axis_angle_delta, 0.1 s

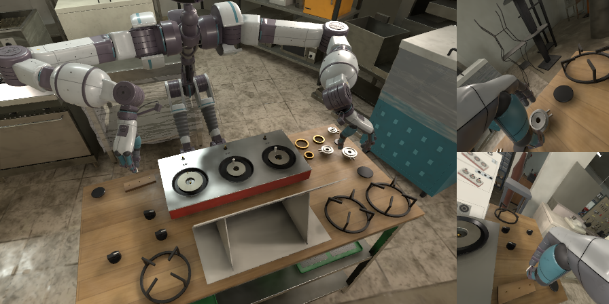R 612 -355 121, 7 -4 -100, 86 -51 9, 0, tips 21 46 153, 24 70 155, 9 56 79. L 749 498 56, 0 0 -100, -40 -92 0, 73, tips 22 -11 153, 34 -104 154, 9 -105 154. Base. Camera 1336 -237 817, -68 22 -70, 33 94 -2

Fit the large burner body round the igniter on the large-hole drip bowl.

right position: 1.9 5.0 2.1; rotation: -0.51 0.86 -0.05 0.3; thumb: 0.1 0.7 -0.2; index: 0.1 -0.6 -0.2; middle: 0.0 0.0 0.0
left position: 0.0 0.0 0.0; rotation: -0.97 0.01 -0.22 0.1; gripper: 7.3; thumb: 0.0 0.0 0.0; index: 0.0 0.0 0.0; middle: 0.0 0.0 0.0
base: 0.0 0.0 0.0
